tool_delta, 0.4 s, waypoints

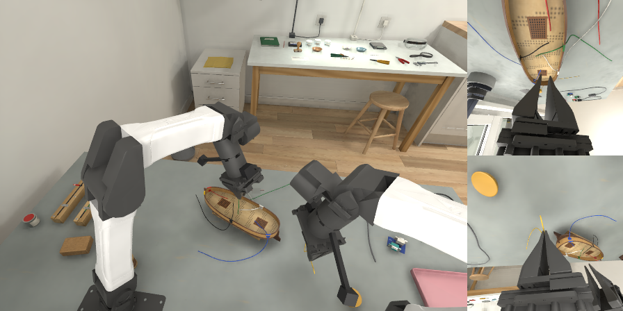R 178 539 242, -12 97 20, -97 -7 -23, 2. L 18 537 422, 36 90 -26, 70 -8 71, 14. Camera 651, 0 68 74, 100 0 0

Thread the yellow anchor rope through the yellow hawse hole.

R488548462489478460501 L535493478491497442500
